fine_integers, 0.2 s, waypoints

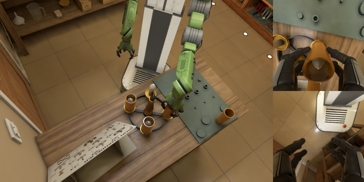R 173 -185 702, 0 0 -100, -8 100 0, 70, tips 18 -43 147, 18 43 147, -18 43 147, -18 -43 147. L 630 223 968, 0 0 -100, 50 86 0, 40, tips 19 28 146, 18 -28 146, -18 -28 146, -18 28 146. Base. Camera 1162 105 2029, -48 -8 -88, -30 95 8
17251,-18472,70170,-1289,31369,-63,6990,1842,-4334,14685,1842,4256,14675,-1842,4257,14675,-1842,-4255,14675,63041,22296,96835,-8168,-30281,-22,3999,1869,2766,14593,1842,-2833,14604,-1842,-2820,14588,-1842,2750,14599,0,0,0

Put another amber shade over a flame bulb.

17224,-18463,70177,-1289,31357,-82,7008,1842,-4318,14686,1842,4290,14677,-1842,4290,14677,-1842,-4289,14677,63011,22360,96821,-8168,-30286,-29,3903,1869,2866,14593,1842,-2839,14604,-1842,-2826,14589,-1842,2758,14601,-1,-1,-1
